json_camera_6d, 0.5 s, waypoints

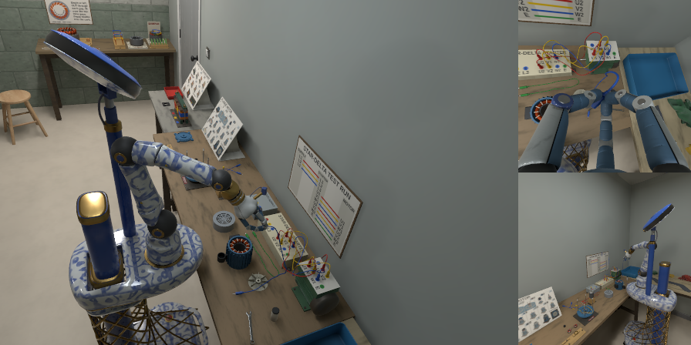R 15 199 1254, 58 69 44, -19 64 -75, 3, tips 0 -13 145, 6 6 143, -5 6 143. Base. Camera 1302, 11 -80 -59
{"arm": {"position": [0.015, 0.199, 1.254], "rotation": [0.797, -0.348, -0.495, -0.186, 0.637, -0.748], "gripper": 0.003, "thumb": [0.000, -0.013, 0.145], "index": [0.006, 0.006, 0.143], "middle": [-0.005, 0.006, 0.143]}, "base": [0.000, 0.000, 0.000]}

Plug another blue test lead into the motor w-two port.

{"arm": {"position": [0.180, 0.244, 1.359], "rotation": [0.445, -0.592, -0.672, -0.343, 0.580, -0.739], "gripper": 0.014, "thumb": [0.000, 0.010, 0.131], "index": [-0.016, -0.009, 0.124], "middle": [0.016, -0.010, 0.124]}, "base": [0.000, 0.000, 0.000]}
